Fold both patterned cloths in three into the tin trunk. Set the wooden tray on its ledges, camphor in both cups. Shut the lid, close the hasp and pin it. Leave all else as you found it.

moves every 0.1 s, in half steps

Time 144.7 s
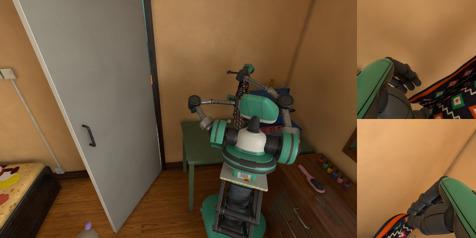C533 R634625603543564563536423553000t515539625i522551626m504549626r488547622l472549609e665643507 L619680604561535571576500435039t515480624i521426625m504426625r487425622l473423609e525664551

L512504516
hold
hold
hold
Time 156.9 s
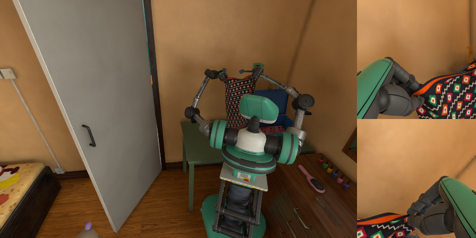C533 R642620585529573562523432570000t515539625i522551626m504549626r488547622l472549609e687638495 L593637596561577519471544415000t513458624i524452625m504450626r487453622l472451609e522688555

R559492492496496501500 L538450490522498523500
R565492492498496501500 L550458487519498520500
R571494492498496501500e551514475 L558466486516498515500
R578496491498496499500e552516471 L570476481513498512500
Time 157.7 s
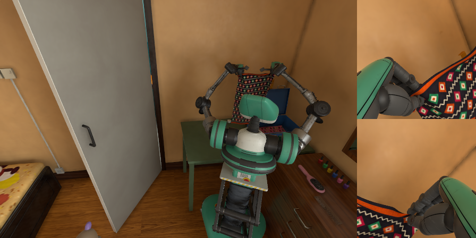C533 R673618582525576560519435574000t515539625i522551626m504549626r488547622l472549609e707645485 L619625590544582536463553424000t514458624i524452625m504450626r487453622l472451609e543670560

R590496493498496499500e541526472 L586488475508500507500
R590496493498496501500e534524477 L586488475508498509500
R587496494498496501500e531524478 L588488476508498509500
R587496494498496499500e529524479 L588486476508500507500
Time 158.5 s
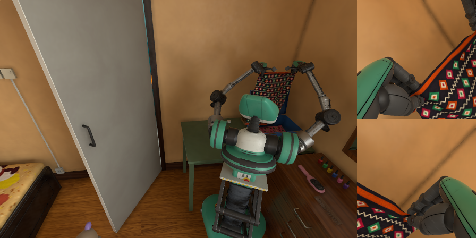C533 R712617580521578559514438577000t515539625i522551626m504549626r488547622l472549609e719654477 L657620580533582546457556430000t514458624i524452625m504450626r487453622l472451609e570655554

R589498495498496499500e511512491 L586488475508498507500
R588494492498496501500e507510498 L586488475508500507500
R585498494e504504499 L584488477507500506500
R579496494498498499500e499500502 L577488479507500506500e555468447
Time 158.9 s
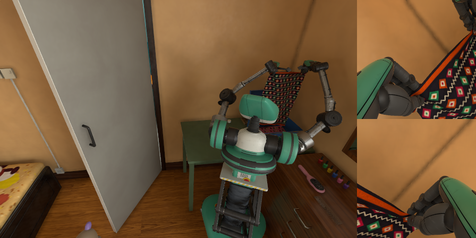C533 R731617578519579558513440579000t515539625i522551626m504549626r488547622l472549609e721656476 L675617575528582550454557432000t514458624i524452625m504450626r487453622l472451609e585649545

R573496494498498499500 L568490480507500504500e543466446
R558496494498496499500 L555490483507500504500e534468447
R545498496 L543492488e528476454
R532498497 L531494492504500501500e521484464
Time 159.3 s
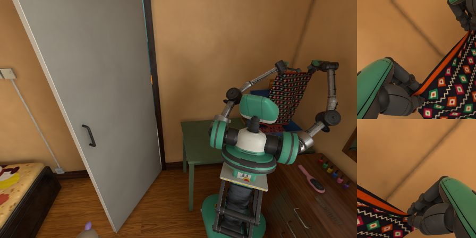C533 R741616577518580557511441580000t515539625i522551626m504549626r488547622l472549609e720655477 L685616572525581553453558434000t514458624i524452625m504450626r487453622l472451609e593643533

R523498498 L520496495e513492477
L509496496
hold
hold
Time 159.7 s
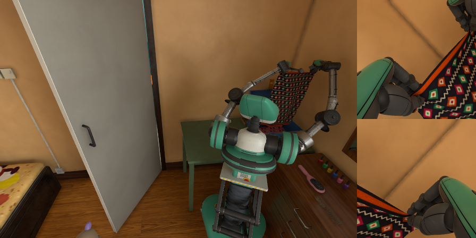C533 R744616577518580557511441580000t515539625i522551626m504549626r488547622l472549609e720655478 L688616571525581554453559434000t514458624i524452625m504450626r487453622l472451609e596641530

hold
hold
L498500499
hold
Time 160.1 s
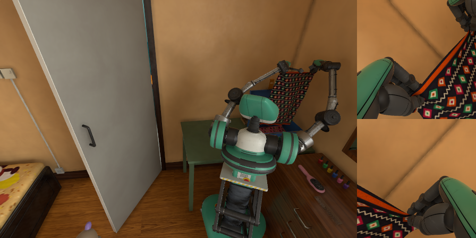C533 R744616577518580557511441580000t515539625i522551626m504549626r488547622l472549609e720655477 L688616571525581554453559434000t514458624i524452625m504450626r487453622l472451609e595641530

hold
hold
hold
hold
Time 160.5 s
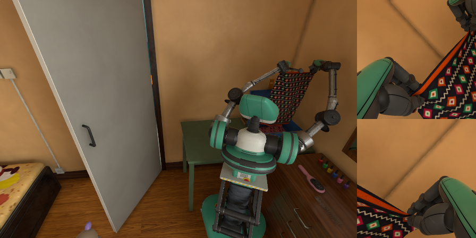C533 R744616577518580557511441580000t515539625i522551626m504549626r488547622l472549609e720655477 L688616571525581554453559434000t514458624i524452625m504450626r487453622l472451609e595641530

hold
hold
hold
hold
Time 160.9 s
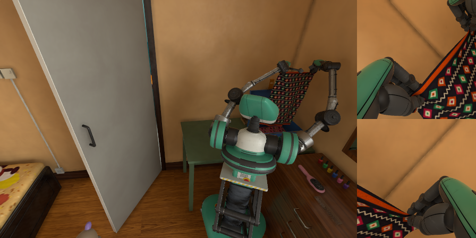C533 R744616577518580557511441580000t515539625i522551626m504549626r488547622l472549609e720655477 L688616571525581554453559434000t514458624i524452625m504450626r487453622l472451609e595641530

hold
hold
hold
hold
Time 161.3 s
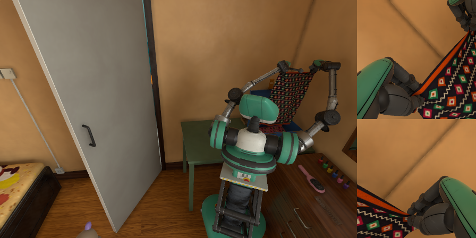C533 R744616577518580557511441580000t515539625i522551626m504549626r488547622l472549609e720655477 L688616571525581554453559434000t514458624i524452625m504450626r487453622l472451609e595641530

hold
hold
hold
hold
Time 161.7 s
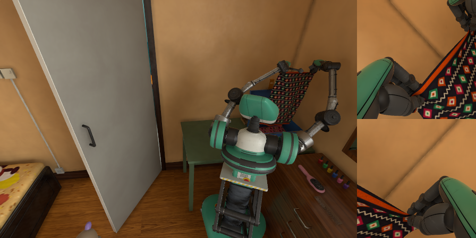C533 R744616577518580557511441580000t515539625i522551626m504549626r488547622l472549609e720655477 L688616571525581554453559434000t514458624i524452625m504450626r487453622l472451609e595641530

R502518501494496498500 L500516500497500503500e495498503
R502538501488492499500 L500536500492498506500e492498506
R503558503483488501500 L499556502487496509500e490498507
R503568503480486503500 L499566502485496510500e488496507
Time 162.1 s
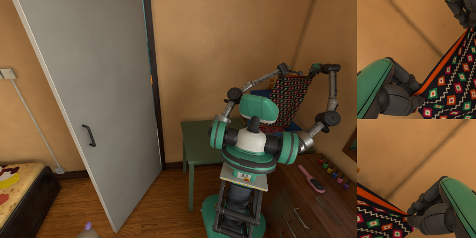C533 R745625577514585551506448585000t515539625i522551626m504549626r488547622l472549609e721657478 L688625571520585549451552430000t514458624i524452625m504450626r487453622l472451609e594641531

R503574503479484502500 L499570502482496511500e488496505
R501572502479484500500 L499568502482496511500e491498502
R502566509481488501500 L497564510485496510500e495504509
R501560519484492499500 L496558520488498507500e497514518
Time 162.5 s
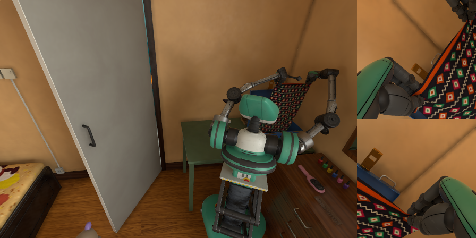C533 R745638578510591541498459591000t515539625i522551626m504549626r488547622l472549609e722661479 L688638572514591540450541424000t514458624i524452625m504450626r487453622l472451609e592641533

R497550532487494500500 L495550532490498505500
R495548540492498500500 L495546540493498504500
R493544546496504499500 L495542546497498503500
R495546546498508499500 L495544546498498501500
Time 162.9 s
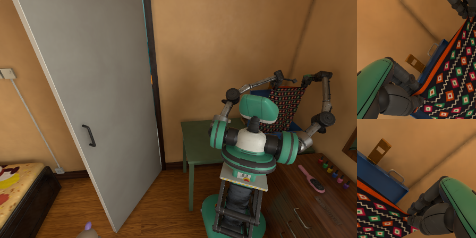C533 R744650587510593535497465594000t515539625i522551626m504549626r488547622l472549609e721663484 L687649581510593535450535421000t514458624i524452625m504450626r487453622l472451609e592645537

R494548550500514500500 L494548548500498500500
R493550552502518499500 L493550552
R492550556505518497500 L492550556504498499500
R491550558507518498500e496514513 L491548558507498496500
